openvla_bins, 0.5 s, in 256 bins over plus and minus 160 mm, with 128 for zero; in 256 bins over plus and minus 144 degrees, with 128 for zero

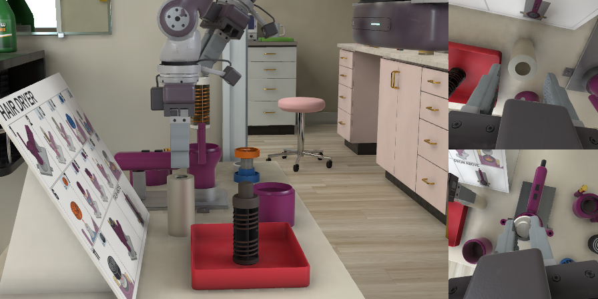R -45 -159 1264, -48 88 -7, -44 -17 88, 20. L -73 11 1097, 0 98 20, -6 -20 98, 60. Base. Camera 361, 0 -98 -20

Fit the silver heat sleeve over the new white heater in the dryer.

129 148 131 128 128 128 0 128 128 128 128 128 128 164 128 128 128
